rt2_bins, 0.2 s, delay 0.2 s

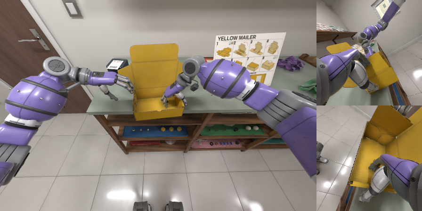R 523 -88 891, -5 -28 -96, 17 94 -28, 86, tips 15 -7 123, 21 93 126, 4 95 125, -12 92 122. L 500 157 987, 7 -44 -90, -14 88 -44, 70, tips 15 -4 125, 21 -89 126, 4 -90 125, -13 -89 122. Base. Head 0 50. Camera 159 0 1316, 64 0 -77, 0 -100 0

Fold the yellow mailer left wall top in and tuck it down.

0 128 128 128 128 128 128 30 128 128 128 128 128 128 128 128 128 128 128 128 129 120 120 132 128 128 184 128 127 126 128 129 127 128 130 128 128 129 128 128 128 128 128 128
